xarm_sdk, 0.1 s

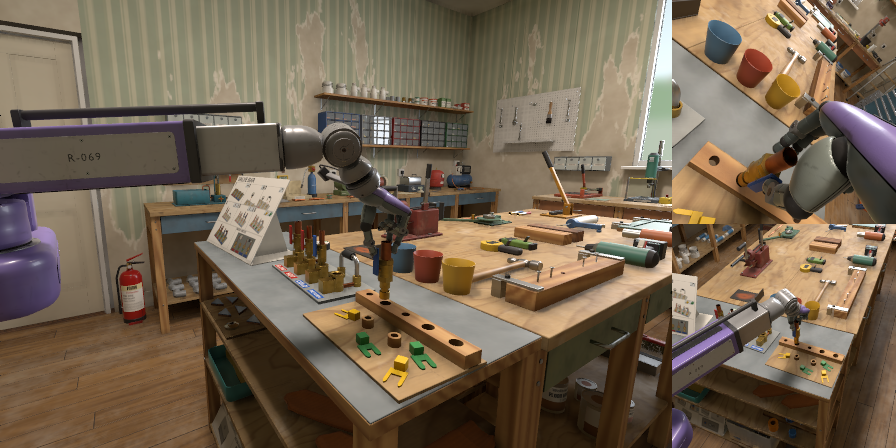R 667 -301 152, 0 0 -100, 99 -15 0, 30, tips 15 24 122, 24 68 123, 6 69 123, -8 28 64, -17 31 57. Base. Camera 167 -767 323, 62 77 -18, 78 -63 0
arm.set_servo_cartesian([666.7, -300.9, 151.6, 179.9, -0.1, 81.3])
arm.set_gripper_position(270)
arm.move_thumb(15.1, 23.6, 121.7)
arm.move_index(23.8, 67.6, 122.9)
arm.move_middle(5.8, 68.8, 123.0)
arm.move_ring(-7.6, 28.2, 64.4)
arm.move_little(-17.1, 31.2, 56.7)
base.move(0.0, 0.0, 0.0)

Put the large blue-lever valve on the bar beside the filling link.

arm.set_servo_cartesian([669.0, -291.3, 154.7, 179.8, -0.1, 81.3])
arm.set_gripper_position(136)
arm.move_thumb(16.8, 45.0, 114.9)
arm.move_index(21.9, 55.7, 120.2)
arm.move_middle(5.7, 56.7, 118.9)
arm.move_ring(-7.7, 28.4, 64.0)
arm.move_little(-16.7, 31.3, 57.0)
base.move(-0.1, 0.0, 0.0)
